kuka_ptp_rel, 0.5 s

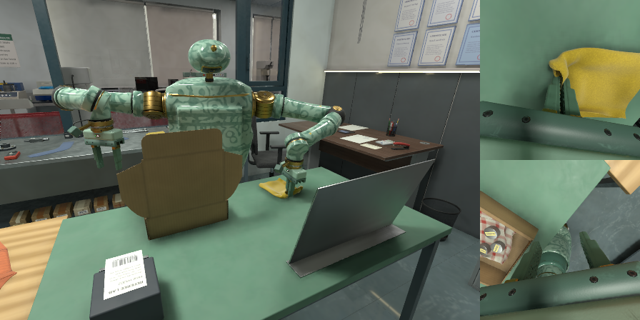R joints 127 76 -112 126 -116 111 -147, 378 -337 180, 0 1 -100, -34 -94 0, 61. L joints 74 76 -88 132 103 -94 15, 325 309 16, -7 -3 -100, -94 -33 8, 3. Torso joints 308. Base. Camera 1171 13 475, -93 10 -34, 11 99 1

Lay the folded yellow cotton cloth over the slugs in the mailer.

R: PTP_REL {A1 -0.01, A2 0.06, A3 -0.02, A4 0.02, A5 -0.02, A6 -0.02, A7 -0.03}
L: PTP_REL {A1 12.98, A2 1.15, A3 3.63, A4 0.70, A5 30.97, A6 -18.08, A7 16.72}
L: GRIP(0.0)
